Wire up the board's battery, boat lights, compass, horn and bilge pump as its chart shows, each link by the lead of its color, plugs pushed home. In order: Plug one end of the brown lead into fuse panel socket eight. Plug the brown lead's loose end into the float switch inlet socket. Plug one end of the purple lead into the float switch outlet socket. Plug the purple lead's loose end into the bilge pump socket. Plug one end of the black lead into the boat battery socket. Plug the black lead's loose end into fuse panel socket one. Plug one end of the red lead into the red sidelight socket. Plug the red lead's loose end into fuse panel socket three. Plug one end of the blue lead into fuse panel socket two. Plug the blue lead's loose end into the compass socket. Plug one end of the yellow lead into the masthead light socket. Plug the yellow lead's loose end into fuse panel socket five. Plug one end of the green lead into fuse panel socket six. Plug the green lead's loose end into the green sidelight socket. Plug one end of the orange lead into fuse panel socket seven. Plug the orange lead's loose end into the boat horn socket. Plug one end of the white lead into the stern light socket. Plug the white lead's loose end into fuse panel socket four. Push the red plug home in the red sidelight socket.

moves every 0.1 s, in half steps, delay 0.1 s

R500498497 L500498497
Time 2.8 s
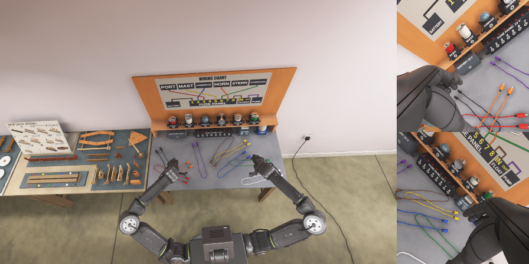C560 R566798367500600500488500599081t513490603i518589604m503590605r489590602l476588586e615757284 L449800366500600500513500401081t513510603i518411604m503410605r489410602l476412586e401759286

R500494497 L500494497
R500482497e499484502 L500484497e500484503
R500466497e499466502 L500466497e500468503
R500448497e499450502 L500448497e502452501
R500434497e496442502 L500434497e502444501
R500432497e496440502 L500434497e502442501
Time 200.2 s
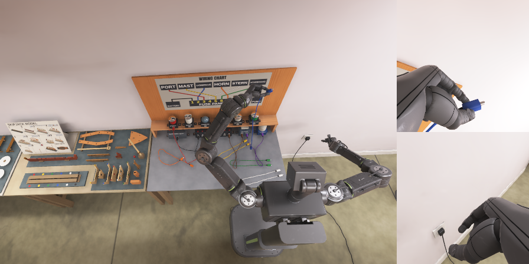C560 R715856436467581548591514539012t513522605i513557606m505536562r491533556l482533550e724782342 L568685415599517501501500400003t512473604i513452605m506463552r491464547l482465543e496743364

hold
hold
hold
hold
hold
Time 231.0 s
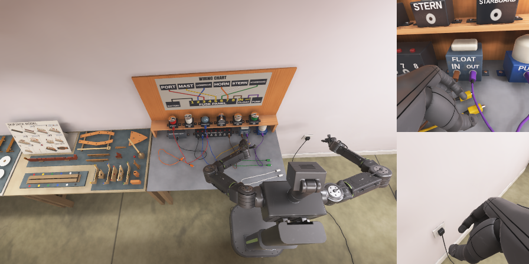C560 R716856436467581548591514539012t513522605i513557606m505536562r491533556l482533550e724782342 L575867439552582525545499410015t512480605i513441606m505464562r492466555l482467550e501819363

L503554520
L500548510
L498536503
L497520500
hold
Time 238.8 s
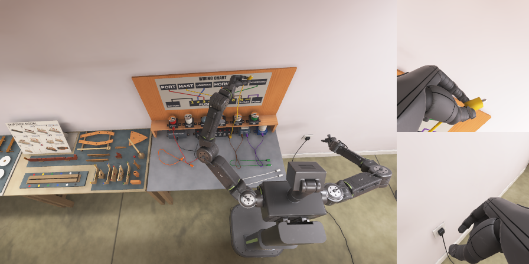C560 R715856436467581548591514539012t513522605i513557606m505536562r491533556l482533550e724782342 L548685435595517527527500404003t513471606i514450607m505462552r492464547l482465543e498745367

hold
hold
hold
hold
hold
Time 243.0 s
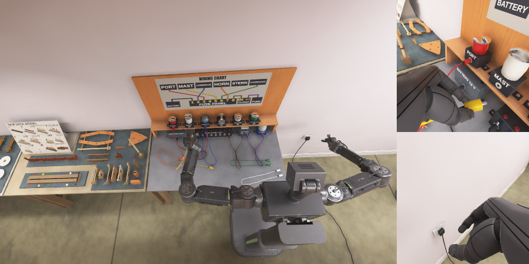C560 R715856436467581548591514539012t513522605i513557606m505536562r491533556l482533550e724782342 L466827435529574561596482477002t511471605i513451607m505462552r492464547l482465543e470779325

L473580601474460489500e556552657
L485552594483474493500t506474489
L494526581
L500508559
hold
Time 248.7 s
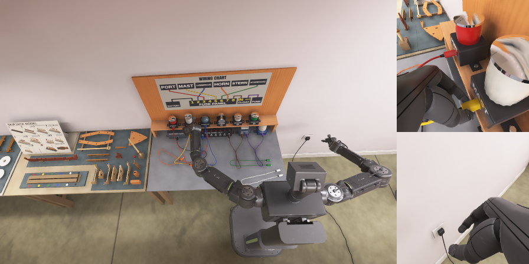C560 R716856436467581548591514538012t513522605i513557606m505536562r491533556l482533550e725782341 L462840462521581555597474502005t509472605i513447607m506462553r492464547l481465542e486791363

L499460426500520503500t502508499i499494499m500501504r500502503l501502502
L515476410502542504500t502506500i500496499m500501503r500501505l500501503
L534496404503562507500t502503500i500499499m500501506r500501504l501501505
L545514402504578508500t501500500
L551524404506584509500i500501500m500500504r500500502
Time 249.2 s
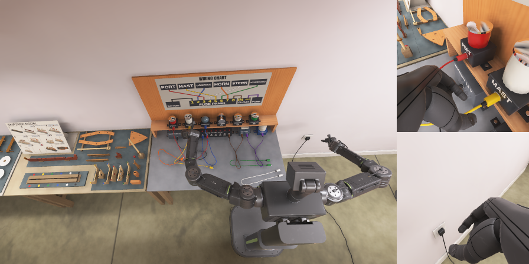C560 R715856436467581548591514539012t513522605i513557606m505536562r491533556l482533550e725782341 L462835449527581552596477486013t512479605i512442606m506464557r492466551l482466546e476787347

L553530405506588509500i500501500r500500502l500501502
L555532404507588507500m500500502l500500501
L555536404508588506500r500500502l500500501
L555538404509588504500l500500501
L553540405511586505500
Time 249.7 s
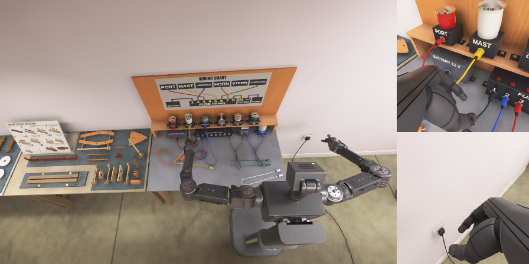C560 R715856436467581548591514539012t513522605i513557606m505536562r491533556l482533550e725782342 L473841430547582532574484434012t512478604i513443605m506464562r492466554l482467549e470782327

L551542406512586504500
L552546409513586502500
L552550409514586500500
L553552410516586499500
L555552412516586499500
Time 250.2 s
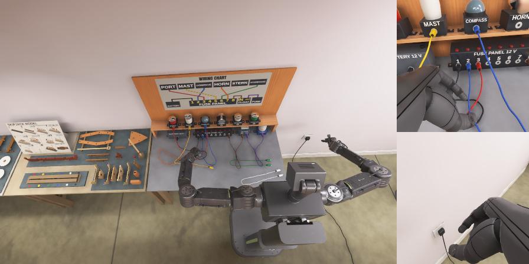C560 R715856436467581548591514539012t513522605i513557606m505536562r491533556l482533550e724782342 L484850411556582507525490404012t512478604i513443605m506464562r492466555l482467550e469779319

L550552418514580498500
L546552427512572496500
L535552444508554496500
L524546463505536496500
L513534478
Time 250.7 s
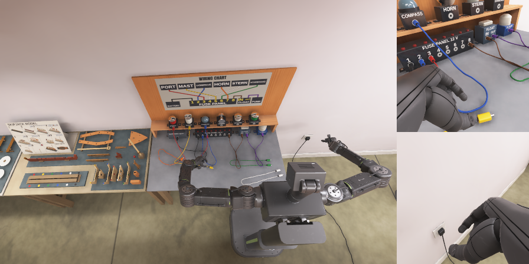C560 R715856436467581548591514539012t513522605i513557606m505536562r491533556l482533550e724782342 L493860395555582485475499403012t512478604i513443605m506464562r492466555l482467550e469781321

L506518487501510498500
hold
hold
hold
hold
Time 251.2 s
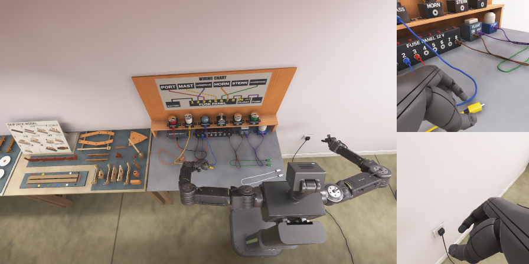C560 R715856436467581548591514539012t513522605i513557606m505536562r491533556l482533550e724782342 L495865392554582481466500406012t512478604i513443605m506464562r492466555l482467550e470784323

hold
hold
L503498500
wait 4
L506508502t500502500i500498500
L513516506
L521530512
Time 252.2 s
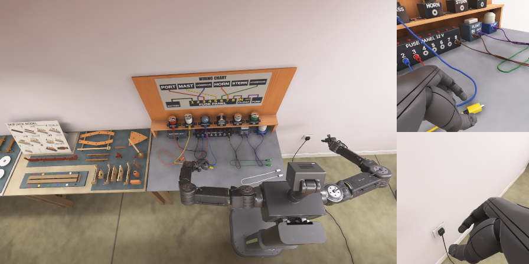C560 R715856436467581548591514539012t513522605i513557606m505536562r491533556l482533550e724782342 L495865393555582481466500406014t512479604i513442605m506464562r492466555l482467550e470784323

L526540516
L526550516
L519554511
L511548505
L506536502
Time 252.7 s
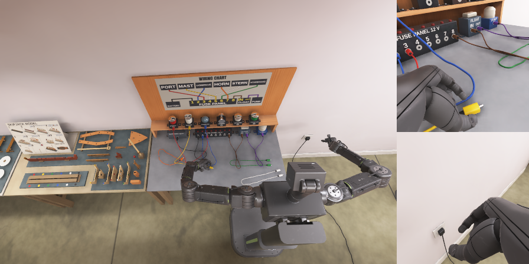C560 R715856436467581548591514539012t513522605i513557606m505536562r491533556l482533550e724782342 L500874396555581480466500406015t512480604i513441605m506464562r492466555l482467550e471789328

L503520500
hold
hold
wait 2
L501502498500498500500t500495500i500505500
hold
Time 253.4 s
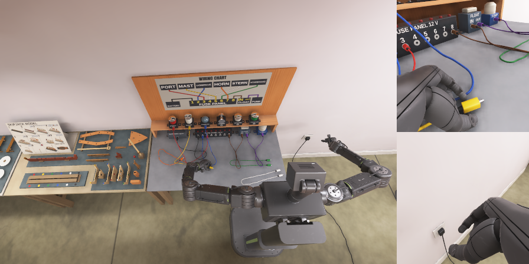C560 R715856436467581548591514539012t513522605i513557606m505536562r491533556l482533550e724782342 L500877396554582481466500406015t513480604i513441605m506464562r492466555l482467550e472792330

Li500506500
Lt499496500i500507500
Lt499496500
Lt500496500i501508499
Lt500496500i501509499
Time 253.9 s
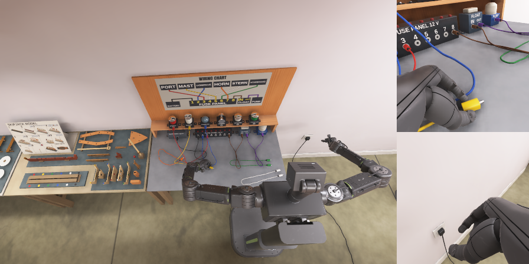C560 R715856436467581548591514539012t513522605i513557606m505536562r491533556l482533550e724782342 L500877396555582481467500406005t513474604i513448606m506464562r492466555l482467550e472792330

Lt500499500i501505499
Lt500495498i501507497
Lt500490497i502511496m500500498r500500498l500500498
Lt500488496i502513495m500500497l501500498
Lr500500497
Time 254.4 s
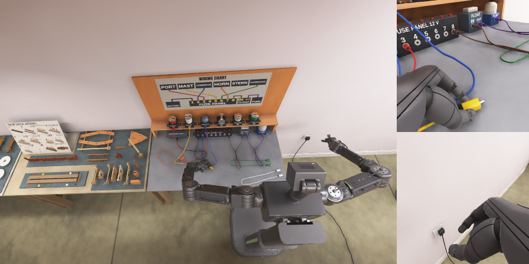C560 R715856436467581548591514539012t513522605i513557606m505536562r491533556l482533550e724782342 L500877396555582481467500406003t513473604i514451606m506464561r492466554l482467549e472792330

Lm500500497l501499498
Lm500500497r500500498
hold
Lm500500497r500500498l500500498
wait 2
L496476499m500500498r500500498l500500498
L494450501
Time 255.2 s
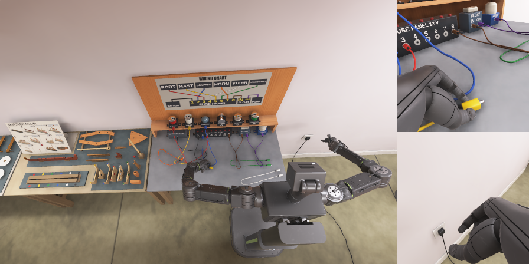C560 R715856436467581548591514539012t513522605i513557606m505536562r491533556l482533550e724782342 L500877396555582481467500406003t513472604i513451606m506464555r492466550l482466545e472792330

L500416503499494502500t501490497i502511496m500499498
L515398503496484502500t501494498i501507498r499499499l500499499
L541402504490464503500i501506498m500499501l500499500
L569416507486446502500t501492498i501508498r499498500
L575436511487440501500t501490497i501509497m500500501
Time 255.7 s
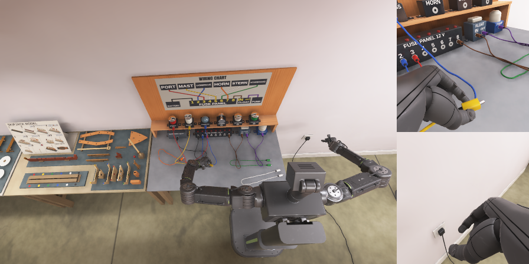C560 R715856436467581548591514539012t513522605i513557606m505536562r491533556l482533550e724782342 L501864397555582483474497403004t513473604i513451606m506462553r492466548l482466543e470783323

L571450514490442500500t501489497i502511496m500500499r500499499
L561460514492448497500t501489497i502512496l500500499
L556466515492452497500t501488496
L553470518491450496500
L550472523491446496500i502512495
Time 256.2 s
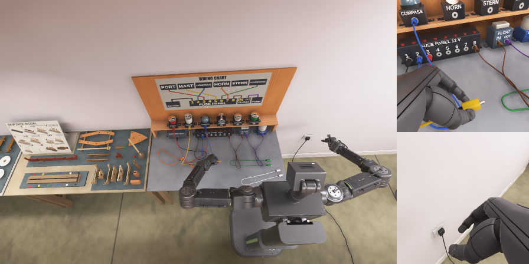C560 R715856436467581548591514539012t513522605i513557606m505536562r491533556l482533550e724782342 L515854399557582497511488401003t513472604i514451606m506462553r491464547l482465543e469777318

L547476531491438496500
L542480542489428495500
L532486552487418494500
L519496563487414491500
L506508571488412489500
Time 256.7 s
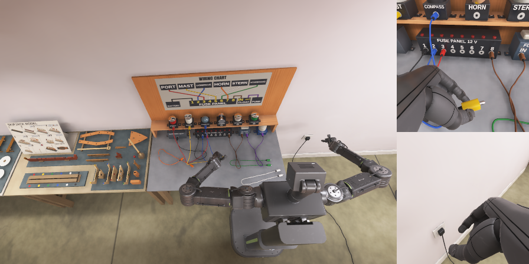C560 R715856436467581548591514539012t513522605i513557606m505536562r491533556l482533550e724782342 L524850406557581513549479416003t512472604i514451605m506462553r491464547l482465543e470782323

L492522580488412486500
L478534587489412485500
L465544595489412485500t503488496i501512496e540562592
L454554600490412483500
L447562607492416484500
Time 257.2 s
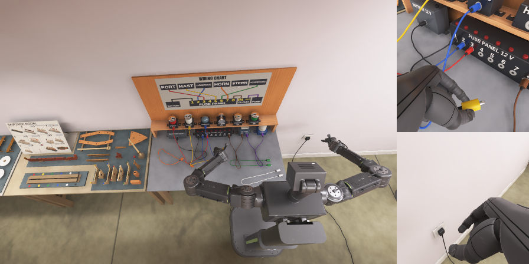C560 R715856436467581548591514539012t513522605i513557606m505536562r491533556l482533550e724782342 L522854423550578538585467458003t512472604i514451605m506462553r491464547l482465543e474794339

L448570608493426485500
L460572602497446490500
L475568590499468494500
L487554574500484497500
L494536557t500489497i502513495l500499500
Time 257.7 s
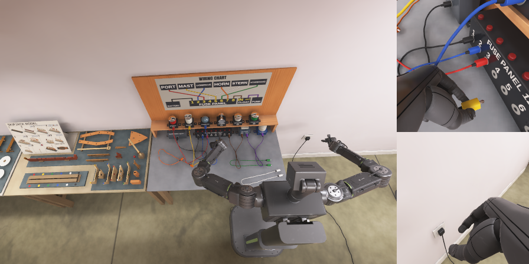C560 R715856437467581548591514539012t513522605i513557606m505536562r491533556l482533550e724782342 L514867444536576554591458500003t513472604i513451606m506462553r491464547l482465543e486806355

L497518535
hold
Lt501489497i502512496
Lt501493498i501508497
Lt501495499i501506499m500500501r500500501l501501501
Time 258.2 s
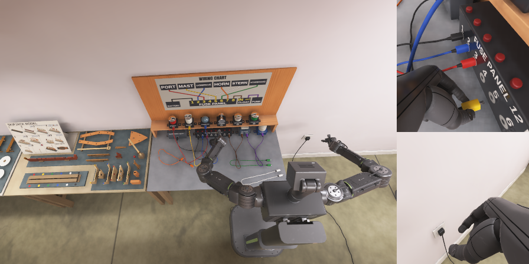C560 R715856436467581548591514539012t513522605i513557606m505536562r491533556l482533550e725782342 L513871452535576555590457502003t512473604i513451605m506462553r491464547l481464543e492809361

L498500499i501506498m500500502r500500502
L497500500l501501502
L496502509502496501500m500500502
L496504517502494501500e515500518
L496504519
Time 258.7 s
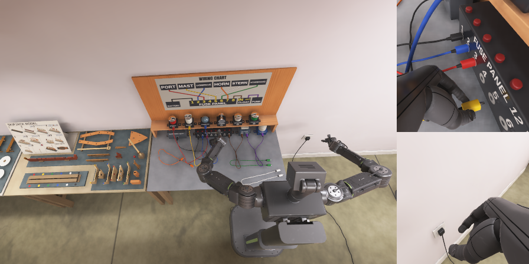C560 R715856436467581548591514539012t513522605i513557606m505536562r491533556l482533550e724782342 L513872452534576555590457503004t512474605i513451605m506462555r491464549l482466545e492809361

L498502516
L498498513
L499498512
hold
Lt502493498r500501501
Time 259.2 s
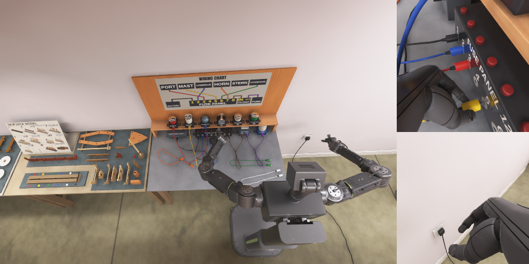C560 R715856436467581548591514539012t513522605i513557606m505536562r491533556l482533550e725782342 L512872456533576556590458505004t512474605i513451605m506462556r491464549l482466545e494809364

Lt502492498i501508498
Lt503491497i502509497m500500499r500500499
Lt503490497i502511496l500500499
Lt503489497i502512496m500500498r500499498
L502498501t504484495i503517494
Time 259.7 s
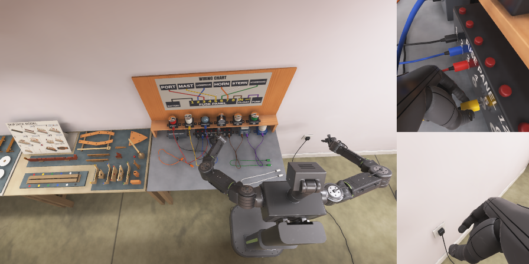C560 R715856436467581548591514539012t513522605i513557606m505536562r491533556l482533550e724782342 L512872456533576556590458505003t511473604i514451605m506462555r492465549l482466545e495809364

L505496503t505475489i505525487
L510492507t506471486i505530483l500499499
L515490510i504531482r500500499
L514492512m500500499
L511494512503500500500
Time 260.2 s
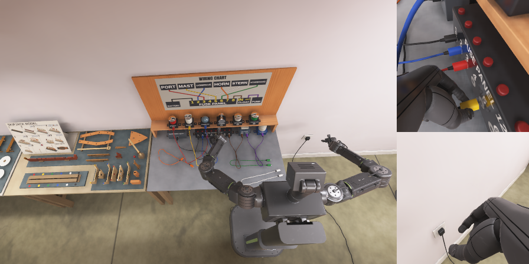C560 R715856436467581548591514539012t513522605i513557606m505536562r491533556l482533550e724782342 L513872457532576556591458505001t512471604i513451606m506462554r492464548l482465543e495809365

L505496513
L500498514
L497500515
L498500516
L502500514
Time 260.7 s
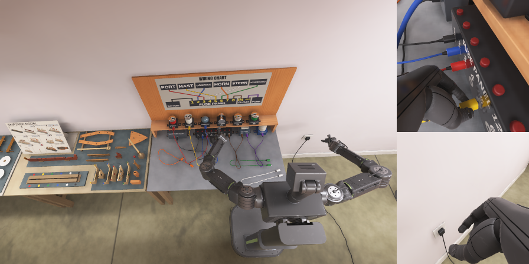C560 R715856436467581548591514539012t513522605i513557606m505536562r491533556l482533550e724782342 L513871458532576557590458505001t511470604i513451606m506462553r492464547l482465543e496809366

L505498513
L506496509
hold
L507496507
hold
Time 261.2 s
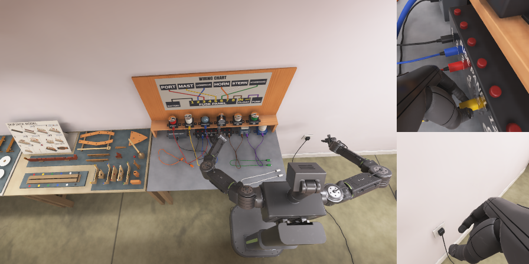C560 R715856436467581548591514539012t513522605i513557606m505536562r491533556l482533550e724782342 L513872459532576557590458505001t511470604i513450606m506462553r492464547l482465543e497809366

hold
L502498504t506476489i506529485
L498498499t503489496i503514495
Lt500501500i500499500
L497496498
L493486490t500501500i499499500
L488472475500502500500t500502500i499499500
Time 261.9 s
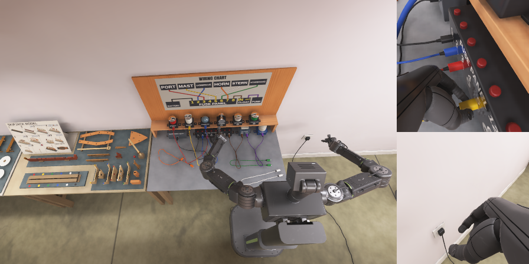C560 R716856436467581548591514539012t513522605i513557606m505536562r491533556l482533550e725782342 L513871459532575557590458505004t511472604i513448606m506462553r492464547l482465543e497809366

L501458454500510503500t500504500i499497499
L521450439501524506500t501506500i500494499m500500503r500500501l501502502
L564454440502546511500i500496499m500501504r500502505l500501502e461474468
L607462449503564517500t501502501m499501507r500501504l500501505e479480485
L639470456506576519500t501501501m499501506l500501504e496490499
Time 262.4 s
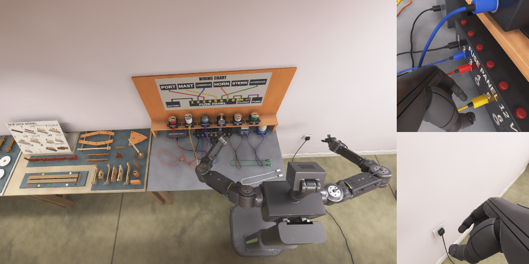C560 R715856436467581548591514539012t513522605i513557606m505536562r491533556l482533550e725782341 L515864451536576554592460495012t511477604i513443605m506463555r492465549l482466544e489806360

L653476456508580520500i500501500m500500502r500500502l500500502e504498508
L657480452509580519500m500500502l500500501e511504512
L659484445510578517500m500500502r500500502l500500501e516508516
L658488440511576515500r500500502l501501502e521512519
L655492436514574512500e527516521
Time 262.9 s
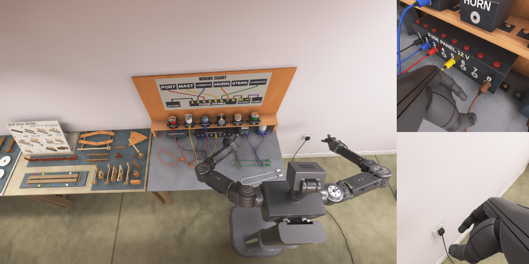C560 R715856436467581548591514539012t513522605i513557606m505536562r491533556l482533550e725782342 L544860442549580536581474448012t512478605i513443605m505464561r492466553l482467548e489805361

L653496429515572510500m500499501r500500502e529520521
L650498422516570509500e531520522
L647500417516566509500
L643502412515566506500
L637506406517564504500
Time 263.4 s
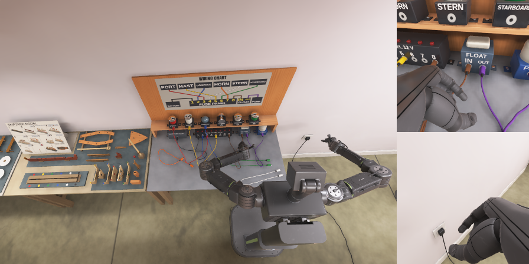C560 R715856436467581548591514539012t513522605i513557606m505536562r491533556l482533550e724782342 L575859427555581519549487414012t512478605i513443605m505463562r492466555l482468550e495809365

L631506401515562503500e542528520
L618508402514556500500e541526519
L601510412512550501500
L575520433510538500500
L550526454507526500500
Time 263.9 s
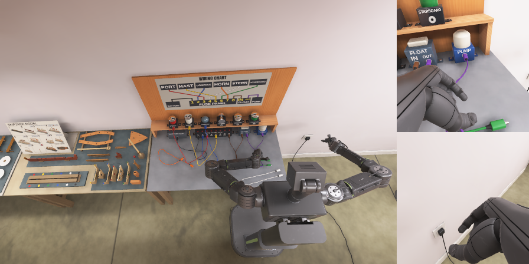C560 R716856436467581548591514539012t513522605i513557606m505536562r491533556l482533550e724782342 L600861409557582504511497401012t512478605i513443605m505463562r492466555l482468550e503815369

L526522474
hold
L502506494
hold
hold
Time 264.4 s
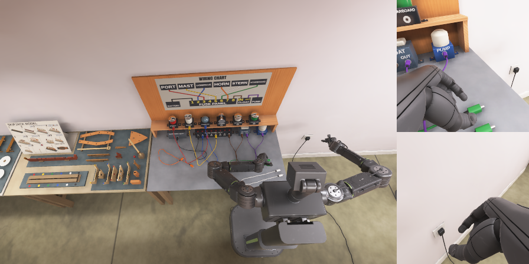C560 R716856436467581548591514539012t513522605i513557606m505536562r491533556l482533550e724782342 L606864403557582500500500400012t512478605i513443605m505463562r492466555l482468550e507818369

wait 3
L497498498
hold
L497498498
hold
hold
L502506504t500502500i500498500
L506516509
L512528518
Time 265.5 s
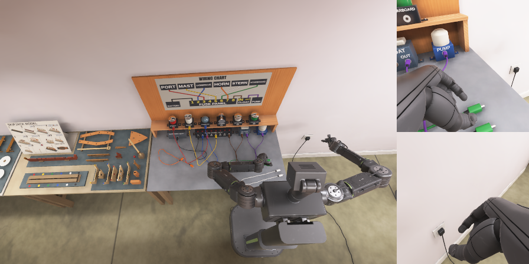C560 R716856436467581548591514539012t513522605i513557606m505536562r491533556l482533550e724782342 L606865403557582500500500400014t512479605i513442605m505463563r492466555l482468550e507818369

L517538522
L517548522e528518505
L511554515e526520501
L506548509
L500536503
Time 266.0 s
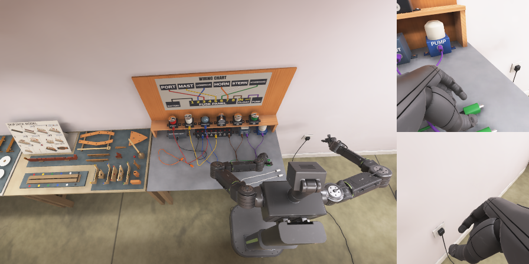C560 R716856436467581548591514539012t513522605i513557606m505536562r491533556l482533550e724782342 L609874407557582500500500400015t512480605i513442605m505463563r492466555l482468550e511821369

L500520500
hold
hold
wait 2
Lt501493500i500504500
hold
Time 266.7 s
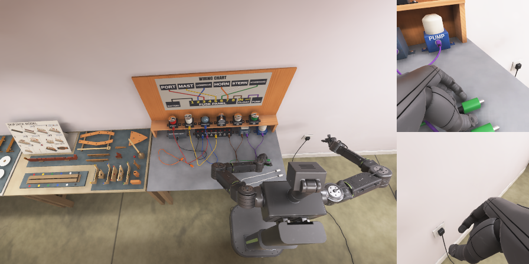C560 R716856436467581548591514539012t513522605i513557606m505536562r491533556l482533550e724782342 L610877408557582500500500400015t512480605i513442605m505463563r492466555l482468550e513823368

Lt500494500i500504500
Lt500495500i500505500
Lt499495500
Lt499495500i500505500
Lt500498499i500502499
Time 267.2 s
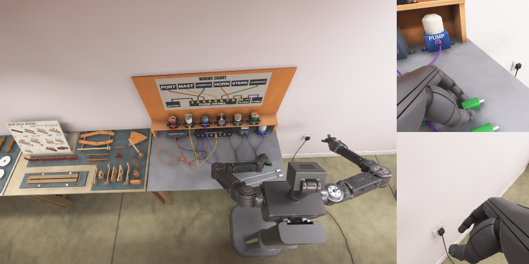C560 R716856436467581548591514539012t513522605i513557606m505536562r491533556l482533550e724782342 L610877407557582500500500400004t513472605i513447605m505463563r492466555l482468550e513823368

Lt500494498i501506498m500500499r500500499
Lt501489496i502510496m500500497r500500497l500500498
hold
Lt501494498i501506499m500500497l501500498
Lt500495498i500504499m500500497r500500498l501500498
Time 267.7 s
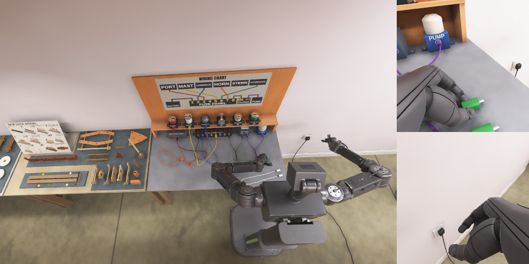C560 R716856436467581548591514539012t513522605i513557606m505536562r491533556l482533550e724782342 L610877408557582500500500400002t513471605i513449605m505463560r492466553l482467548e513823368

Lr500500498
Lm500500497r500500498
Lt501495499r500499498l500499499
hold
hold
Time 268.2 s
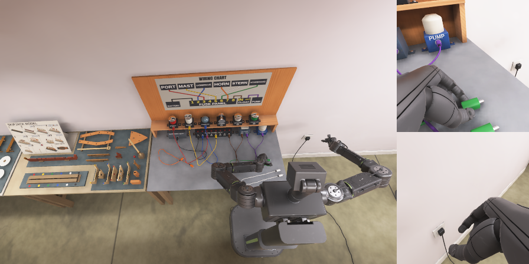C560 R716856436467581548591514539012t513522605i513557606m505536562r491533556l482533550e724782342 L610877408557582500500500400003t513471604i513448605m506463556r492465550l483467546e513823368

Lt501491497i501508497l500499499e500510490
Lt501490497i502509497m500500498r499499498e500532468
Li502509497l500500498e502554445
Ll500500498e508566430
Lm500499499r500499498l500499499e515570423
